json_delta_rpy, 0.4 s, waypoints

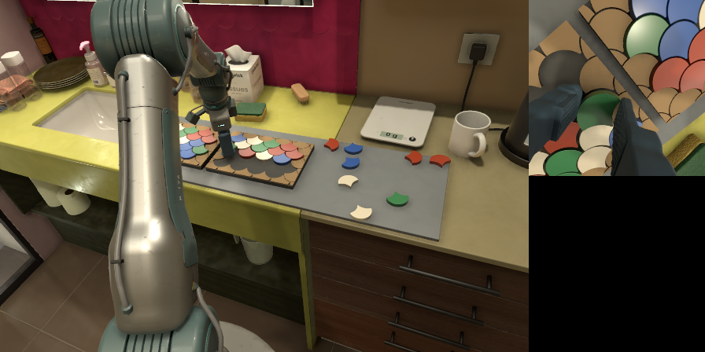R 640 272 874, 19 13 -97, 80 55 23, 37. Base. Camera -76 -242 1500, 65 37 -67, 40 -91 -12

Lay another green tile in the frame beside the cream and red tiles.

{"arm": {"position": {"x": 2.5, "y": -1.1, "z": -8.8}, "rotation": {"roll": -0.1, "pitch": 0.1, "yaw": 1.0}, "grip": 0.34}, "base": {"forward": 0.1, "left": 0.0, "turn_left": 0.0}}
